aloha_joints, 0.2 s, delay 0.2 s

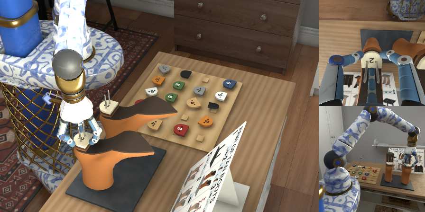R joints 43 35 -23 82 16 65 -128, 356 -450 208, 1 -1 -100, 52 85 -1, 44, tips 0 -30 146, 26 15 146, -26 15 146. Torso joints 445. Base. Camera 882 -1193 1100, -27 70 -66, 94 35 -2
[0.757, 0.610, -0.404, 1.427, 0.273, 1.135, -2.226, 0.31, 0.000, -0.030, 0.146, 0.026, 0.015, 0.146, -0.026, 0.015, 0.146, 0.445, 0.000, 0.000, 0.000]

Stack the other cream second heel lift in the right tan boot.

[0.757, 0.608, -0.405, 1.426, 0.272, 1.136, -2.225, 0.35, 0.000, -0.034, 0.146, 0.028, 0.016, 0.146, -0.028, 0.017, 0.147, 0.445, 0.000, 0.000, 0.000]
